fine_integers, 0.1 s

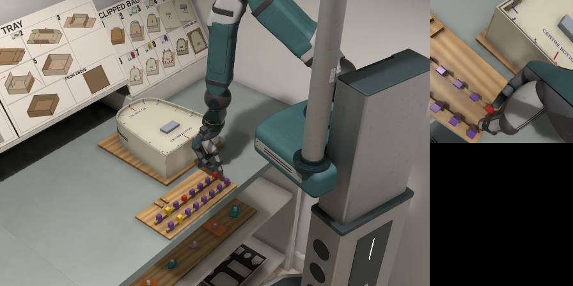R 300 212 845, -49 -8 -87, 83 25 -49, 17, tips 21 8 124, 20 40 113, 6 40 64. Base. Camera -830 993 1979, 65 -46 -60, -57 -82 1
30009,21177,84495,-16528,-21854,5276,1663,2069,826,12437,1990,3964,11271,563,4015,6414,0,0,0

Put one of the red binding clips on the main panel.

29998,21193,84183,-16517,-21843,5278,1678,2074,818,12436,1970,3984,11283,567,4003,6437,0,0,0
